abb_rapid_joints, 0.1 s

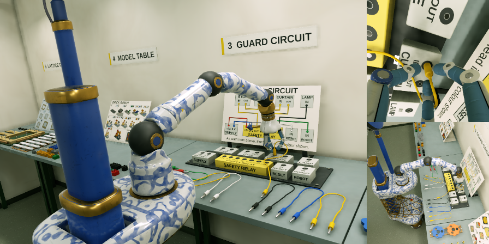R joints 7 63 -10 54 11 55 -6, 713 -126 825, 17 -3 -99, 97 -18 17, 23, tips 0 -21 146, 17 9 147, -17 10 146. Torso joints 499. Base. Camera -553 -697 1322, 73 64 -24, 63 -77 -12
MoveAbsJ [6.5,62.7,-10.0,53.7,11.0,54.5,-5.5], vmax, fine, tool0;
g_MoveTo 23.4;
Set_thumb [0.0,-20.6,146.4];
Set_index [16.8,9.3,146.5];
Set_middle [-16.6,9.7,146.1];
Set_torso [498.9];
Set_base [0.0,0.0,0.0];

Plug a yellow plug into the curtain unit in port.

MoveAbsJ [6.5,62.4,-10.2,53.1,10.6,55.7,-5.7], vmax, fine, tool0;
g_MoveTo 31.2;
Set_thumb [0.0,-22.2,146.5];
Set_index [20.7,11.6,147.0];
Set_middle [-21.0,12.4,146.5];
Set_base [0.0,-0.1,0.0];
